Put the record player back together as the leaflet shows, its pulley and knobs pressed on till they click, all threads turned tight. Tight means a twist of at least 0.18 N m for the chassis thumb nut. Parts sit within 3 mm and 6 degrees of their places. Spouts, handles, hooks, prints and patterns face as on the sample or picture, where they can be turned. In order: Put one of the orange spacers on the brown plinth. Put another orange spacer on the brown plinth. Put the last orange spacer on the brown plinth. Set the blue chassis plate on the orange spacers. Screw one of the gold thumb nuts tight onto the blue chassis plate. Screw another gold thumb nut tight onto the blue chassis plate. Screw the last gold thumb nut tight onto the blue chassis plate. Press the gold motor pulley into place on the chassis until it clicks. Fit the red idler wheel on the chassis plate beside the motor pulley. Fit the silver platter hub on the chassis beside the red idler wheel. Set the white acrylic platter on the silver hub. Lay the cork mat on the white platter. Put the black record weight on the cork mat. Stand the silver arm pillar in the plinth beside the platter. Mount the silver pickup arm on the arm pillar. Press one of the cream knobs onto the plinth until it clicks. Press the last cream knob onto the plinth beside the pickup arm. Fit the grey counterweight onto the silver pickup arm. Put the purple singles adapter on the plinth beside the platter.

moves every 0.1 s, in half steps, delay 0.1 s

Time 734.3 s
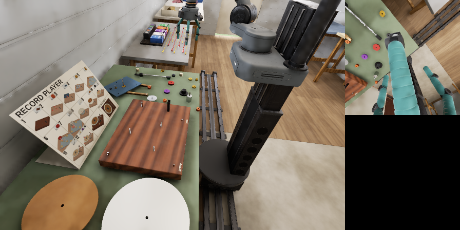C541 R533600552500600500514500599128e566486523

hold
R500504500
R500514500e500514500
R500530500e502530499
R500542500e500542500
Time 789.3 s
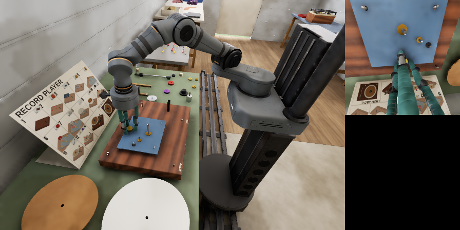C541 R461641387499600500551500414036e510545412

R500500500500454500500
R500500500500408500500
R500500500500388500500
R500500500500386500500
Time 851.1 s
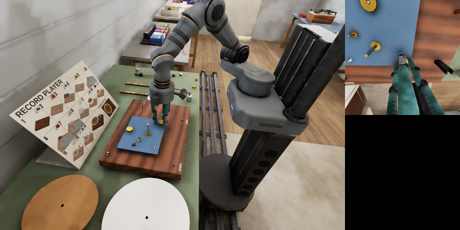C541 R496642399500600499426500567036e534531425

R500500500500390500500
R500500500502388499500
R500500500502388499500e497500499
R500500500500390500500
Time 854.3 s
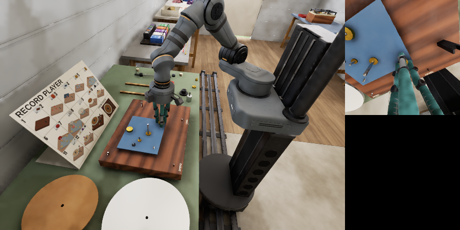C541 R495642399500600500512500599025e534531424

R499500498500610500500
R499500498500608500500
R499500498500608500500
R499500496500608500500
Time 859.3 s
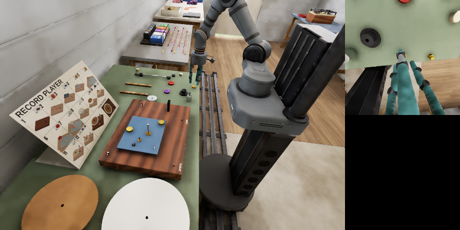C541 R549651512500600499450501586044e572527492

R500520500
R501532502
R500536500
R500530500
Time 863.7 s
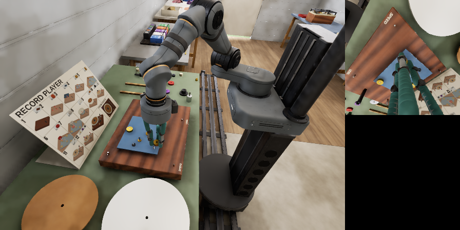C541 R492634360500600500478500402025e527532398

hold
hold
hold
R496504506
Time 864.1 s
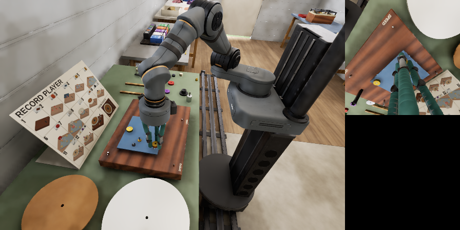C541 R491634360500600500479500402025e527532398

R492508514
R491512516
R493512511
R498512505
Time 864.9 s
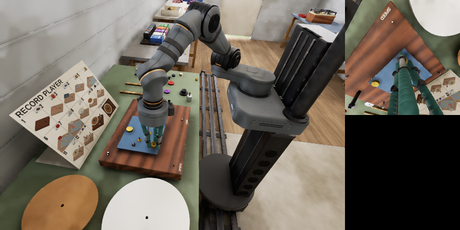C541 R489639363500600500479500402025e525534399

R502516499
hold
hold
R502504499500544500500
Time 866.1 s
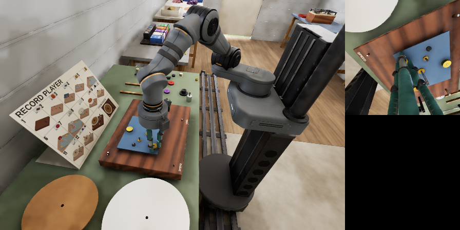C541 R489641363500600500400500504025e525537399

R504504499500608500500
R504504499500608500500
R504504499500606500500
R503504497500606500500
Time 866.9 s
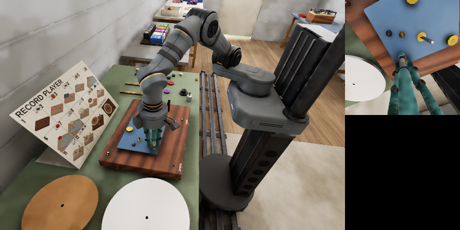C541 R489641363500600500504500600025e525538400

R503504497500608500500
R503504497500608500500
R503504497500608500500
R503504497500606500500
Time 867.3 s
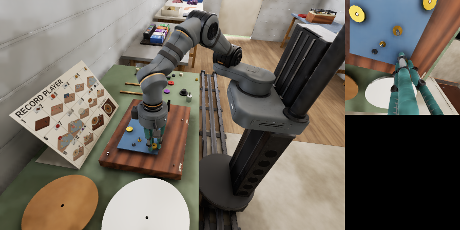C541 R489641363500600500574500567025e526540401

R503504497500606500500
R503504497500608500500
R503504497500608500500
R503504497500608500500
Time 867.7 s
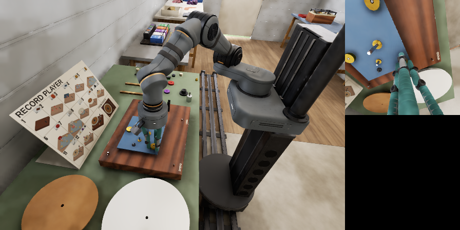C541 R489641363500600500600500495025e526541401

R501504497500602500511e503512503
R501504497500566500500
R501504497500530500500
hold
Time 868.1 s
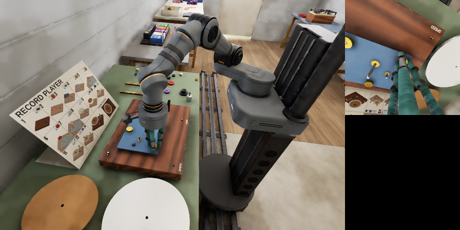C541 R490641363500600500580500440035e527542401

hold
hold
hold
R500500500500454500500
R500500500500408500500
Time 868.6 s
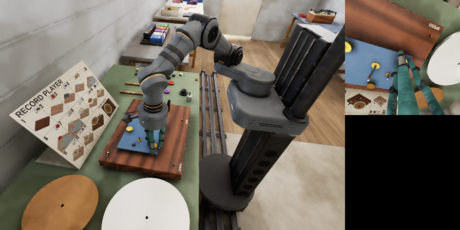C541 R490641363500600499581500442036e527542401

R500500500500390500500
R500500500500388500500
R500500500500388500500
R498500501500388500500
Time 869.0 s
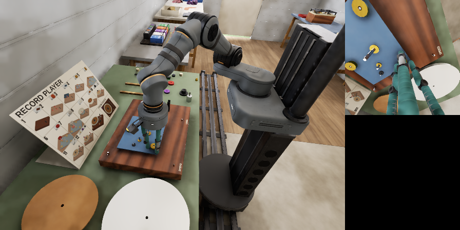C541 R490641363500600500598500519036e526540400

R500500500500388500500e500500500
R500500500500388500500
R501500502500390500500
R500500500500388500500
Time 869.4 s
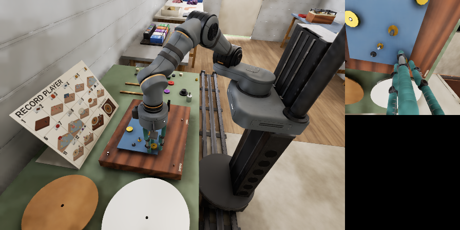C541 R490641363500600500552500585036e526540400

R499500498500388500500
R500500500500388500500
R500500500500388500500
R500500500500388500500
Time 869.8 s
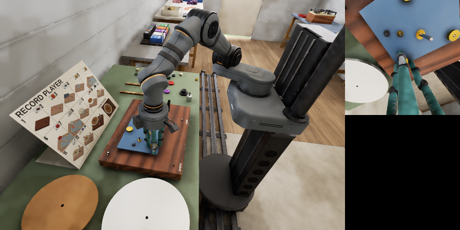C541 R490641363500600500482500598036e526538399

R500500500500388500500e500500500
R500500500502388499500
R501500502502388499500
R500500500499388498500
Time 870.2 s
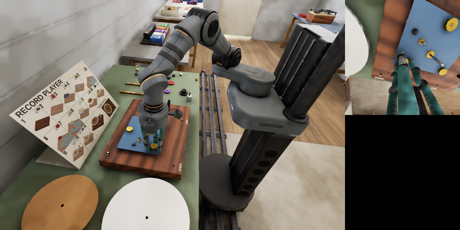C541 R490641363500600500410500544036e525537399

R500500500499388498500
R500500500500388500500
R500500500500390500500
R500500500500390500500
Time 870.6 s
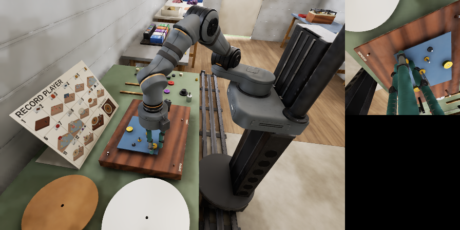C541 R490641363500600500407500463036e525536398

R500500500500388500500e503500503
R500500500500388500500
R500500500500386500500
R499500498500396500481
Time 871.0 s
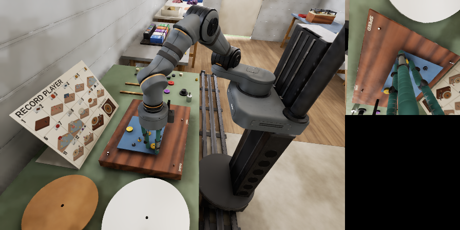C541 R490641363500600500465500406036e525536398

R500500500500430500500
R501500502500470500500
R500500500500492500500
hold
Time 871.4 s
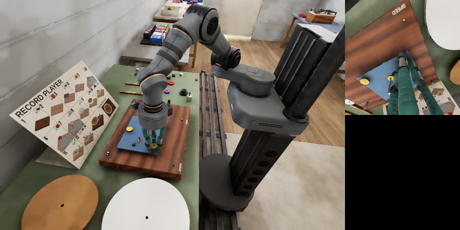C541 R489641363500600500507500400027e524536398

hold
hold
hold
R504500499500548500500
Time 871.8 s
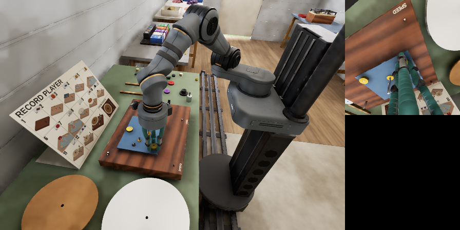C541 R489641363500600500508500400025e524536398

R504500499500594500500
R504500499500612500500
R504500499500614500500e504508505
R504500499500614500500
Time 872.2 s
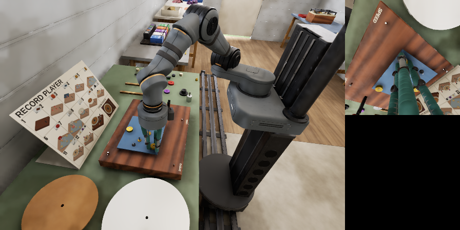C541 R489641363500600500447500415025e525536398

R504500499500616500500
R504500499500616500500
R504500499500614500500
R504500499500614500500
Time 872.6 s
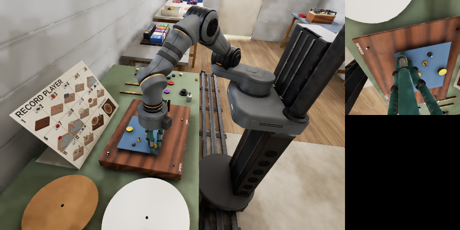C541 R489641363500600500401500483025e525537399

R503500497500614500500
R503500497500614500500e503506501
R503500497500614500500
R503500497500616500500
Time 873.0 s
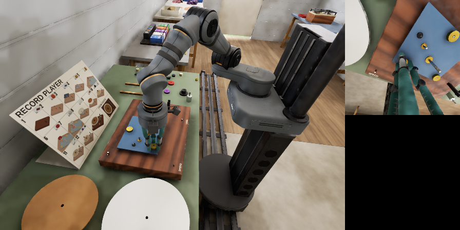C541 R489641363500600500421500561025e525538399

R503500497500616500500
R503500497500614500500e503508501
R503500497500614500500
R503500497500614500500
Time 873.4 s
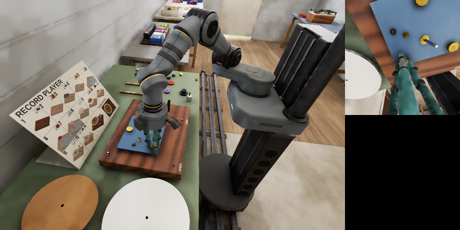C541 R489641363500600500482500598025e525538400

R503500497500616500500
R503500497500616500500
R503500497500614500500e503512503
R503500497500614500500
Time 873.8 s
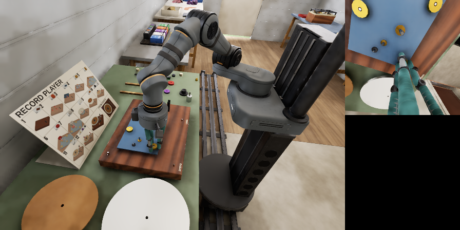C541 R489642363500600500569500572025e526540400

R503500497500614500500
R503500497500614500500
R503500497500614500500
R501500497500614500500
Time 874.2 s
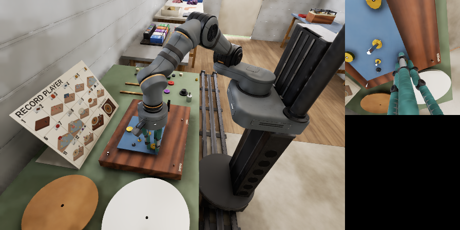C541 R489642363500600500600500497025e526541401

R501500497500608500511
R501500497500570500500
R501500497500530500500
hold
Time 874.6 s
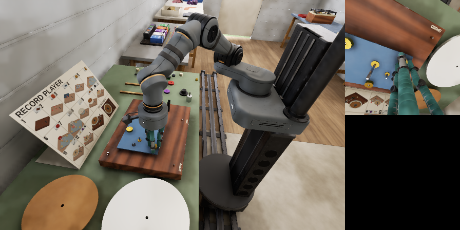C541 R489641363500600499579500439033e527542401

R500500500500502500500
hold
hold
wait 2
R501500502500454500500
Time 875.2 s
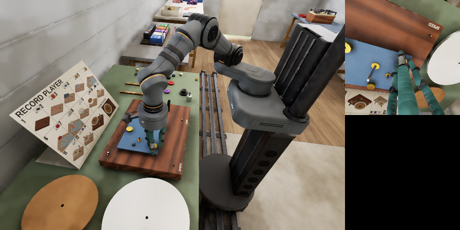C541 R489642363500600499578500438036e527542401

R500500500500408500500e500500500
R500500500500388500500
R500500500500388500500
R500500500500388500500
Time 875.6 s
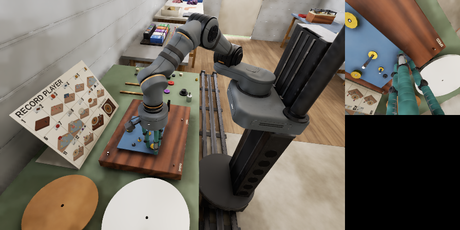C541 R490642363500600500600500497036e526541401

R500500500500386500500
R500500500500388500500
R500500500500388500500
R500500500500388500500
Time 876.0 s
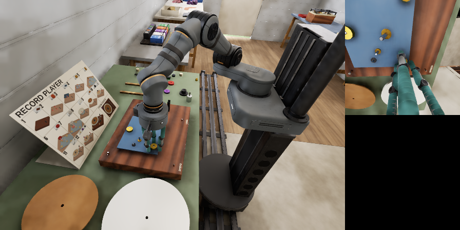C541 R490642363500600500569500572036e526539400

R500500500500388500500e500500500
R500500500500388500500
R500500500500388500500
R500500500500388500500
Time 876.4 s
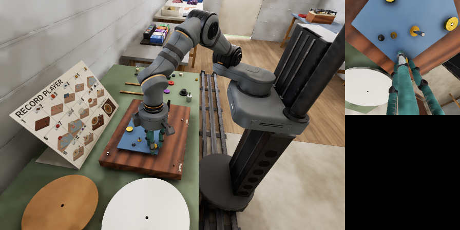C541 R490642363500600500493500600036e526539400

R500500500500388500500
R500500500500388500500
R500500500500386500500
R500500500502388499500
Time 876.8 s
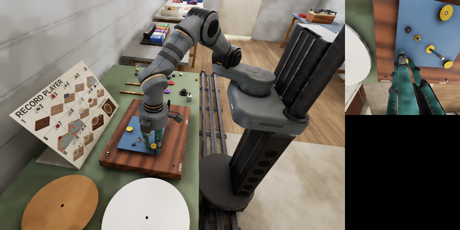C541 R490642363500600499421500562036e525537399

R500500500502388499500e499504498
R500500500500388500500
R501500502500388500500
R500498500500388500500
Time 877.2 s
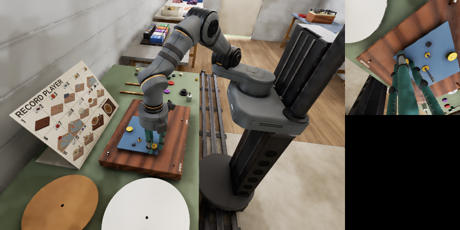C541 R490642363500600499401500483036e525537399

R499500498500388500500
R500500500500388500500
R500500500500388500500
R500500500500388500500
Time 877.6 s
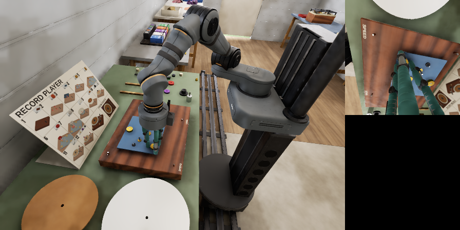C541 R490641363500600499446499416036e525536398

R500500500500394500481
R500500500500430500500
R500500500500470500500
hold
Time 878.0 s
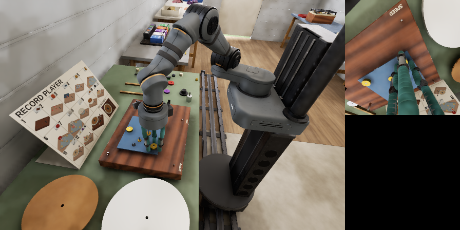C541 R490641363500600499506499400030e524535398

hold
hold
hold
hold
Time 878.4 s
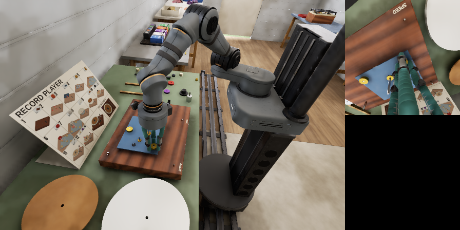C541 R489642363500600499508499400025e524535398

R504500499500546500500e503508503
R504500499500592500500
R504500499500612500490
R504500499500614500500
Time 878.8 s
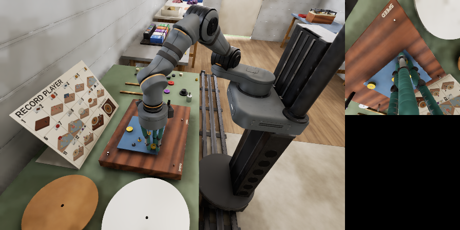C541 R489642363500600499466499406025e525536398

R504500499500616500500
R504500499500614500500
R504500499500614500500
R504500499500614500500e503508503
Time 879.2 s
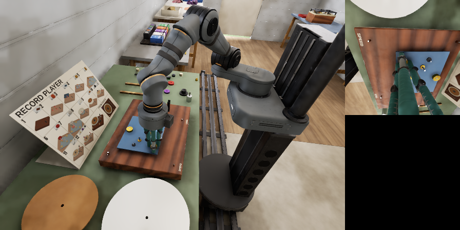C541 R489642363500600500407500462025e525536399

R503500497500614500500
R503500497500614500500
R503500497500616500500
R503500497500616500500
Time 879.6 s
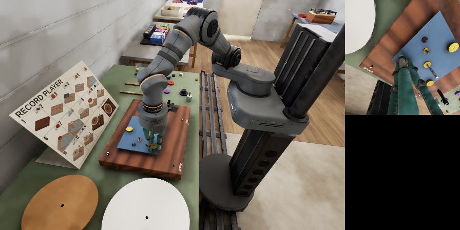C541 R489642363500600500410500543025e525538399

R503500497500614500500
R503500497500614500500
R503500497500614500500e503512503
R503500497500614500500
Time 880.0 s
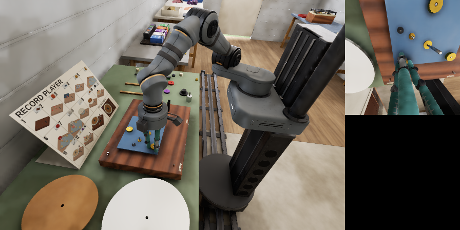C541 R489642363500600500471500596025e525539400

R503500497500616500500
R503500497500614500500
R503500497500614500500
R503500497500614500500
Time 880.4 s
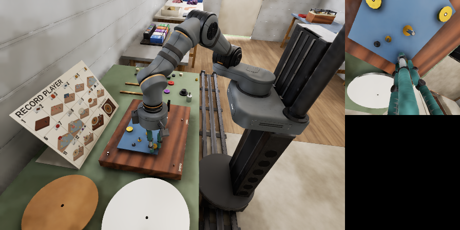C541 R489642363500600500552500586025e526540400

R503500497500614500500
R503500497500614500500
R503500497500616500500
R501500497500616500500e504514505
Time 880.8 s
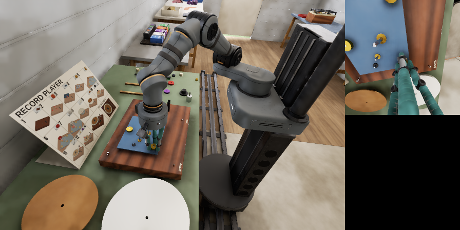C541 R489642363500600500598500519025e526540400

R501500497500614500500
R501500497500606500511
R501500497500570500500
R501500497500530500500
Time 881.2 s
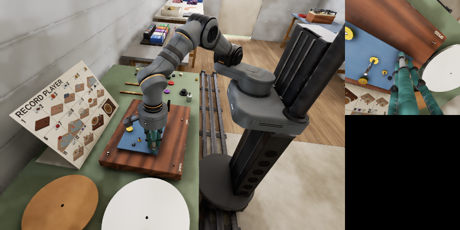C541 R489642363500600499583499444027e527542401

hold
R500500500500502500500
hold
hold
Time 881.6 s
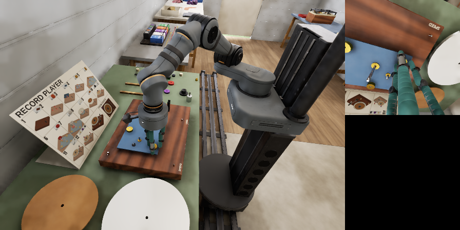C541 R490642362500600499578499438036e527543401

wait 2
R500500500500454500500
R500500500500408500500
R500500500500390500500
R499500503500388500500
